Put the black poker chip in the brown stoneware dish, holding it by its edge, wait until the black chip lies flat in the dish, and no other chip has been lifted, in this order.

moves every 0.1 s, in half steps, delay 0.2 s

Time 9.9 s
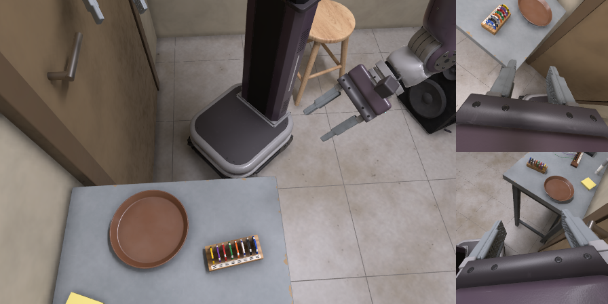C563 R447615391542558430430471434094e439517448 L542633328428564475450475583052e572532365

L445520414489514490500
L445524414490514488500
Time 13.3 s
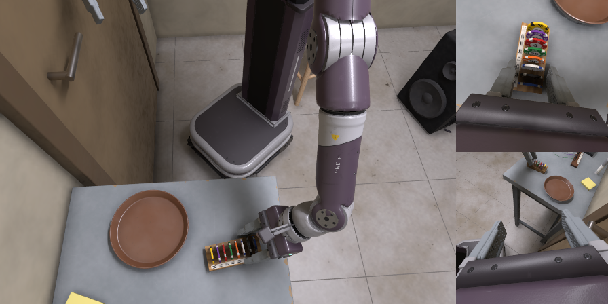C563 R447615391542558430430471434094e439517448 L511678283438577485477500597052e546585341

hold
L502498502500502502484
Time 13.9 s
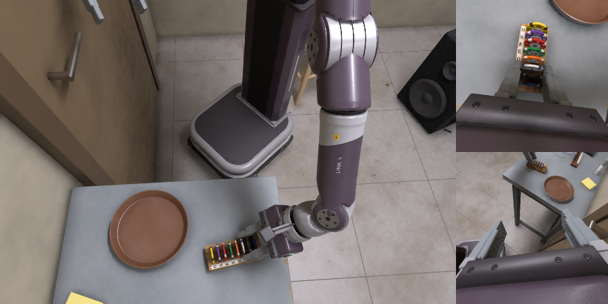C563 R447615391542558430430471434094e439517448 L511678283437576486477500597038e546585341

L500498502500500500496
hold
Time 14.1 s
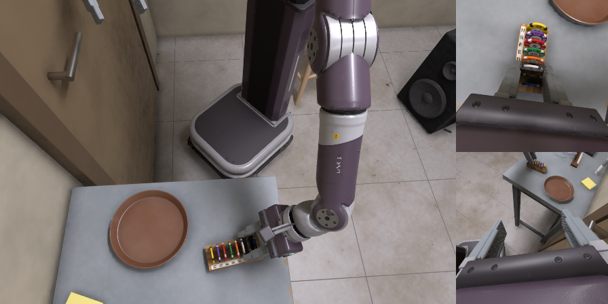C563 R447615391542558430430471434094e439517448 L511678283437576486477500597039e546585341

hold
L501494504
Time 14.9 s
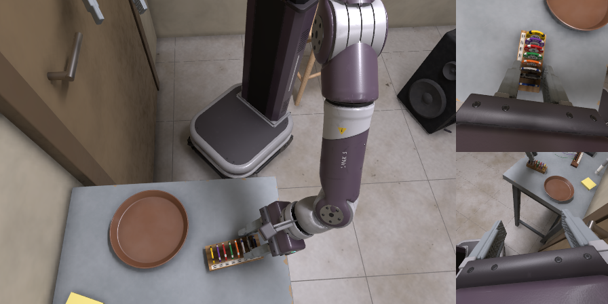C563 R447615391542558430430471434094e439517448 L511668283437576485477500597038e546574340

L411470514496494512500
L397480514496494514500
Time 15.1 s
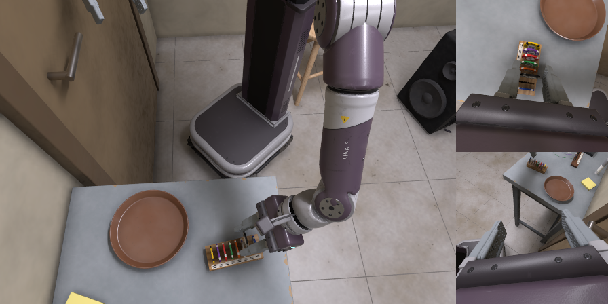C563 R447615391542558430430471434094e439517448 L505663284436575483475500597038e543569340

L392488515496492514500
L392492515496492514500
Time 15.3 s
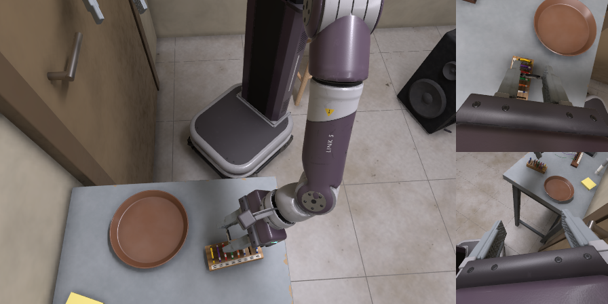C563 R447615391542558430430471434094e439517448 L495662285433572481473500596038e538567342

L394498517494492513500
L394504517494492513500
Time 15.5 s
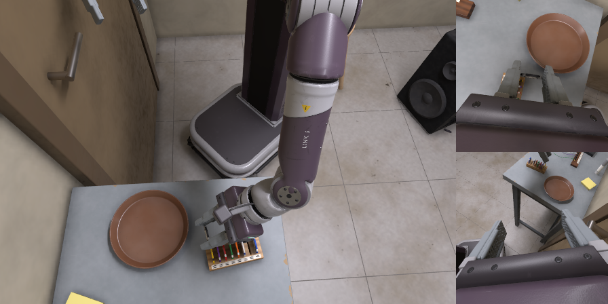C563 R447615391542558430430471434094e439517448 L484661286431569478470500595038e532568343

L394512517496492514500
L397518514496492512500
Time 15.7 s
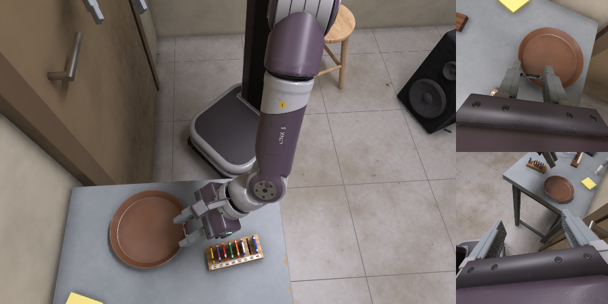C563 R447615391542558430430471434094e440517448 L470662288428565474467500594038e526570346

L411526514496492512500
L429528511494492509500
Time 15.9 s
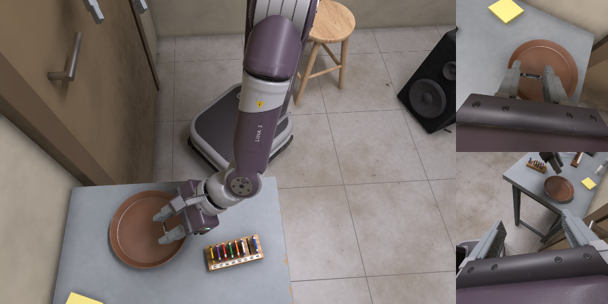C563 R447615391542558430430471434094e440517448 L462664289427563473465500594038e520575348

L452528508495494507500
L470524507497496506500
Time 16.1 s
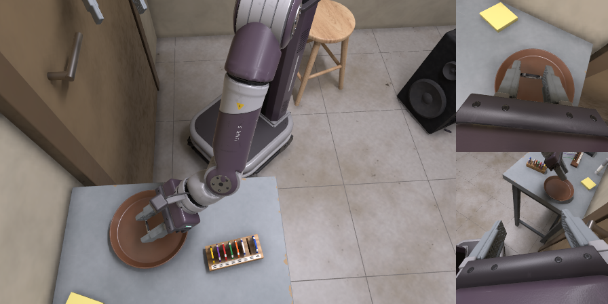C563 R447615391542558430430471434094e440517448 L454667290426560470462500593038e517581350

L487514504e491524505
Le496508499
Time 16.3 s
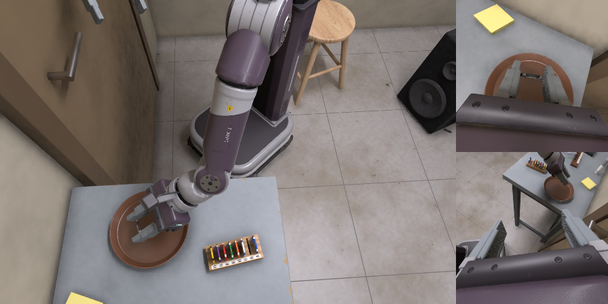C563 R447615391542558430430471434094e440517448 L451670291425558468461500592038e515585352

L500498502
hold
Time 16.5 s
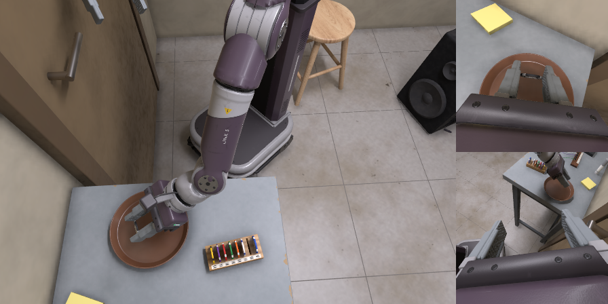C563 R447615391542558430430471434094e440517448 L450671291425558468461500592038e515586352

L500502502
L500520500
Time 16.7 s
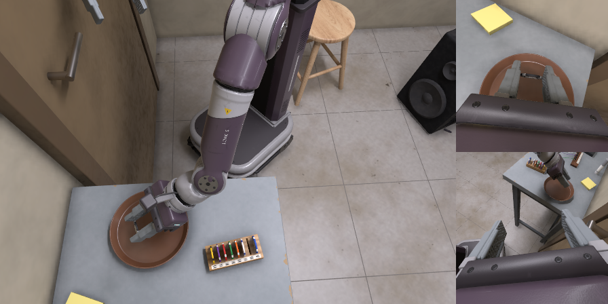C563 R447615391542558430430471434094e440517448 L450671291425558468461500592038e515586352

L502538502
L507534505
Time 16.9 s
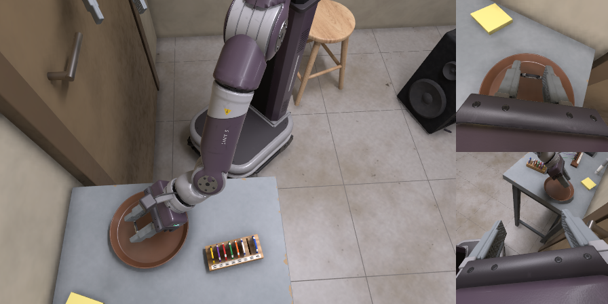C563 R447615392542558430430471434094e440517448 L450672291425558468461500592038e515588352

Re496500499 L513520506e504516499
L515510506e505504497
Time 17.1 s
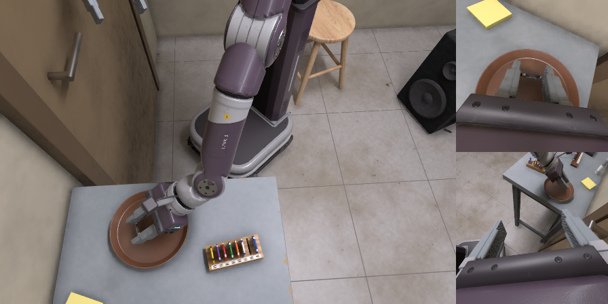C563 R447615391542558430430471434094e440517448 L451677291425558468461500592038e515593353

Re496500497 L513510508e503504494
L511514508500500500500
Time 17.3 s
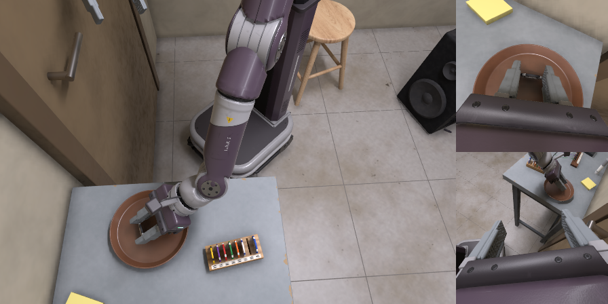C563 R447615391542558430430471434094e439517448 L452678291425557468461500592039e516593352

L509516508
hold
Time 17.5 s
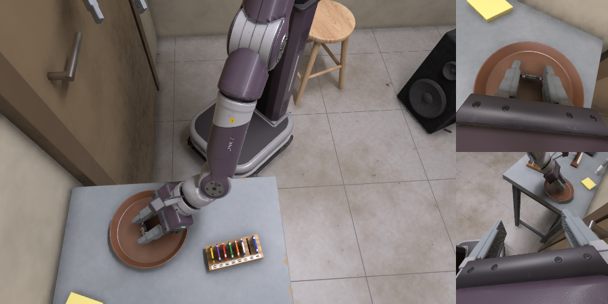C563 R447615392542558430430471434094e439517448 L453678292424557467461500592039e516593352

hold
L500502502
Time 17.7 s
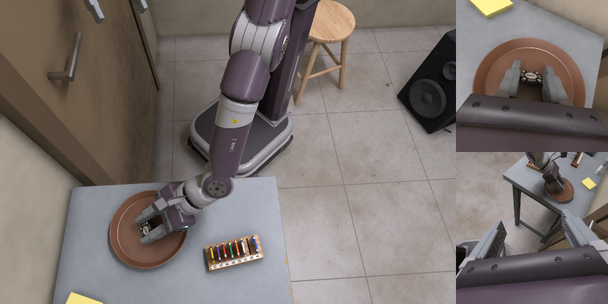C563 R447615392542558430430471434094e439517448 L454680292425557468461500592039e516594352

hold
L501500504500500500524
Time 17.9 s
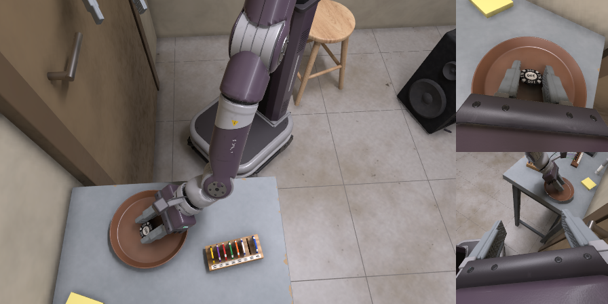C563 R447615391542558430430471434094e439517448 L453680292425557468461500592039e516595352

hold
hold
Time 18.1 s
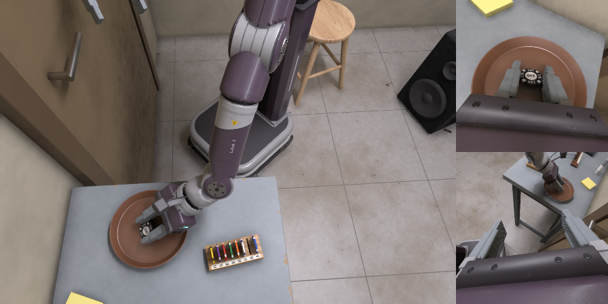C563 R447615391542558430430471434094e439517448 L453680292425557468461500592046e516595352

hold
L500494502
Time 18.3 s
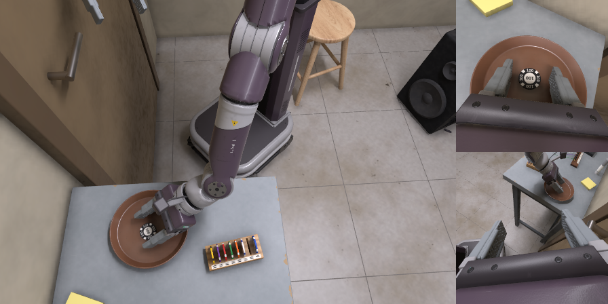C563 R447615391542558430430471434094e439517448 L453680292425557468461500592063e516595352

L502480502501500496500
L504460503503500492500
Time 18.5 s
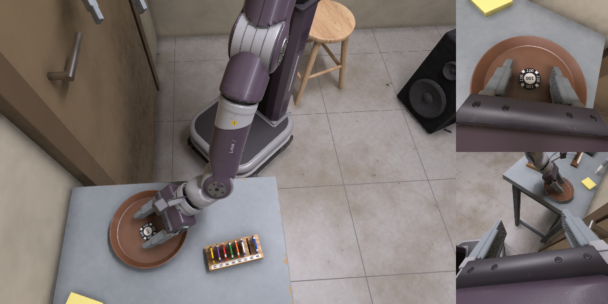C563 R447615391542558430430471434094e439517448 L453680292425557468461500592063e516595352

L509438508504500488500
L514426514506500487500
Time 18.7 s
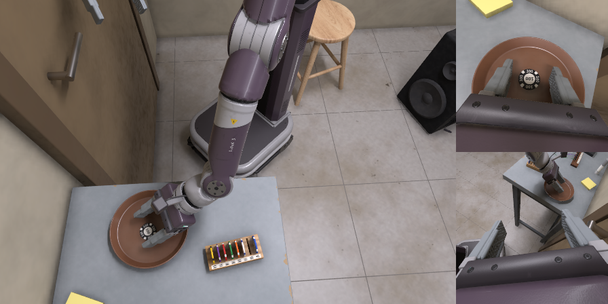C563 R447615391542558430430471434094e439517448 L454677292426559468461500592063e516589351

L521420520506500485500
L526422525506502485500
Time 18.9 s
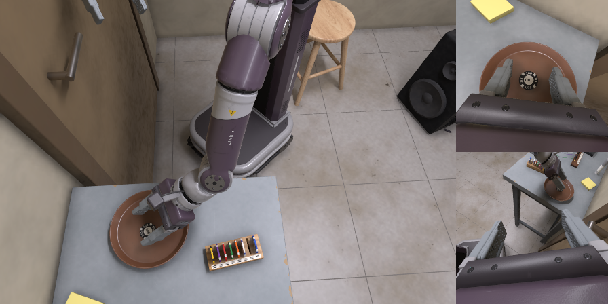C563 R447615391542558430430471434094e439517448 L455670293429563469460500592063e515578350

L528434527506502487500
L526446525506502489500
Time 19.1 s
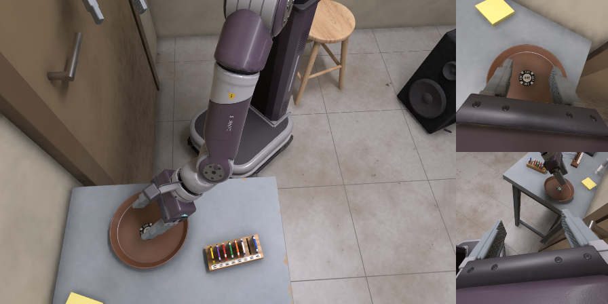C563 R447615391542558430430471434094e439517448 L459660296433568471460501592063e515567350

L523460520506500491500
L518472517505500493500
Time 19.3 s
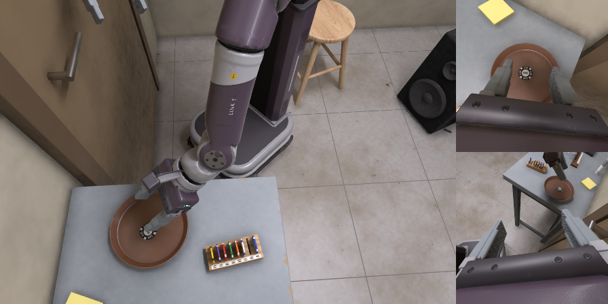C563 R447615392542558430430471434094e439517448 L461655298436571472460501592063e516559351

L510484512
hold
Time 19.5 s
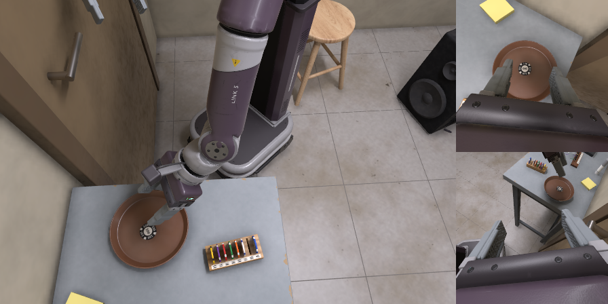C563 R447615391542558430430471434094e439517448 L463653300437573473460500592063e516554352

hold
hold
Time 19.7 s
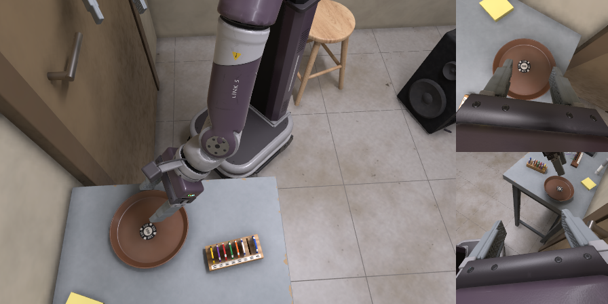C563 R447615391542558430430471434094e439517448 L463653300437573473460500592063e516553352

hold
hold
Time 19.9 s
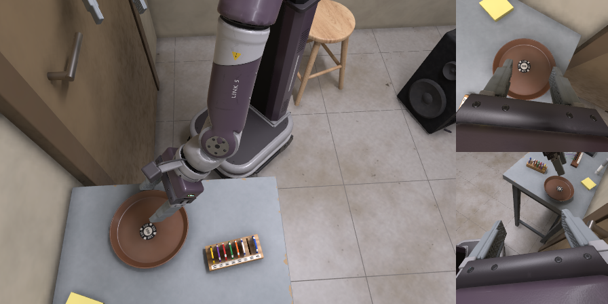C563 R447615391542558430430471434094e439517448 L463653300437573473460500592063e516553351

hold
hold
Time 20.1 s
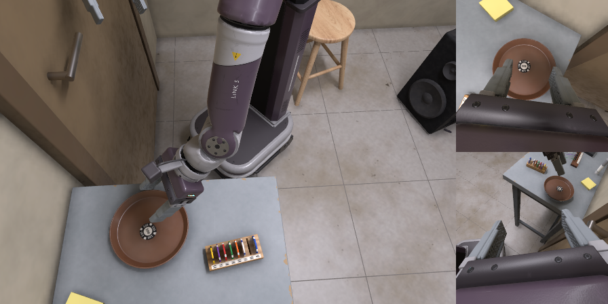C563 R447615391542558430430471434094e439517448 L463653300437573473460500592063e516553351

hold
hold
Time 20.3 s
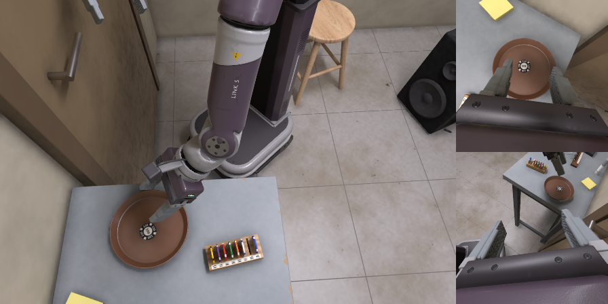C563 R447615391542558430430471434094e439517448 L463653300437573473460500592063e516553351

hold
hold
